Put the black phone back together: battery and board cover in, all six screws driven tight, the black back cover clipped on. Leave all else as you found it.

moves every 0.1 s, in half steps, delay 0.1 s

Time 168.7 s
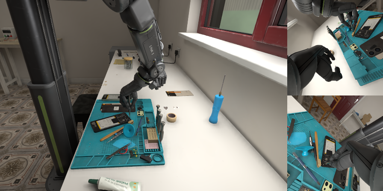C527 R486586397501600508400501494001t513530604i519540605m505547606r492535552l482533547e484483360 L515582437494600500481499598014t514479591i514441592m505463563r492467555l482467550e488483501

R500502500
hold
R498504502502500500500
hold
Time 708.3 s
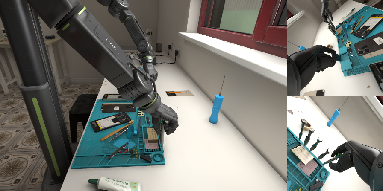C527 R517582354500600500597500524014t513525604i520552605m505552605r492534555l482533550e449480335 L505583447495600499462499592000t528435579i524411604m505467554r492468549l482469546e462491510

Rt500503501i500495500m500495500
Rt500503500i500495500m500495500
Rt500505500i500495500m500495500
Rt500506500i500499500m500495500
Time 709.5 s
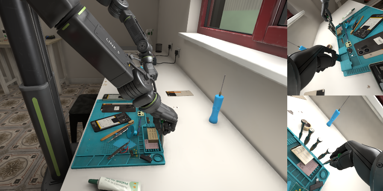C527 R517582354500600500597500524001t512530604i521546606m505541604r492534553l483534548e449480335 L506583447495600499462499592000t528435579i524411604m505467554r492468549l482469546e462491510

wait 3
Rt501503499i499497499
Rt500501500i500499500
Rt500499500i500501500m500501500
Rt500498500i500502500m500502500
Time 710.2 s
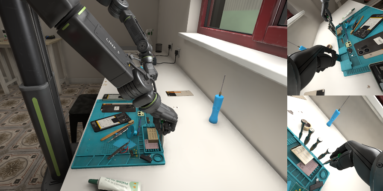C527 R517582354500600500597500524002t512529605i521547607m505541604r492534553l483534548e449480335 L505583447495600499462499592000t528435579i524411604m505467554r492468549l482469546e462491510

Rt500497500i500502500m500503500
Rt500497500i500503500m500504500
Rt500492500i499509499m500512501r500500501l500500501
Rt501495500i499508499m500511501r500500502
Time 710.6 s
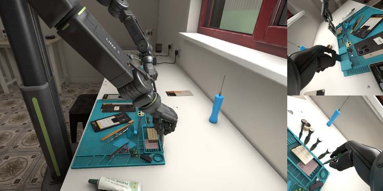C527 R517582354500600500597500524011t512525605i521551606m505546604r492534553l483534548e449480335 L505583446495600499462499592000t528435579i524411604m505467554r492468549l482469546e462491510

Rt501498500i499505499m500509501
Rr500500502l500500501
hold
hold
Rl500499501
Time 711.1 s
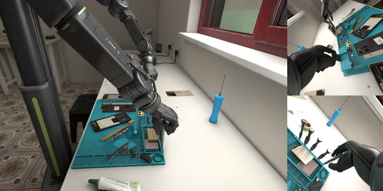C527 R517582354500600500597500524020t513523605i520556605m505555605r492534555l482533550e449480335 L505583447495600499462499592000t528435579i524411604m505467554r492468549l482469546e462491510

hold
hold
R495498505
R493498507
R493498507
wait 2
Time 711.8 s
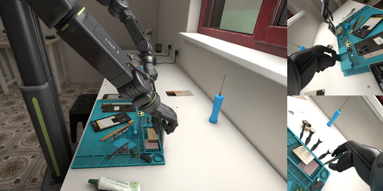C527 R516582355500600500597500524020t513523605i520556605m505555605r492534555l482533550e449481335 L505583447495600499462499592000t528435579i524411604m505467554r492468549l482469546e462491510

hold
Rt500503500i500497500m500497500
Rt500505500i500495500m500495500
Rt500505500m500495500
Rt500505500i500495500m500495500
Rt500505500i500495500m500495500
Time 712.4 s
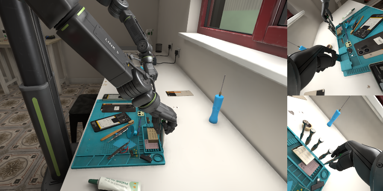C527 R516582355500600500597500524011t513528605i520551605m505551605r492534555l482533550e449481335 L505583446495600499462499592000t528435579i524411604m505467554r492468549l482469546e462491510

Rt500505500i500495500m500495500
Rt500505500i500495500
Rt500500499i500494500m500500499
Rt500505498i500498499m500497498
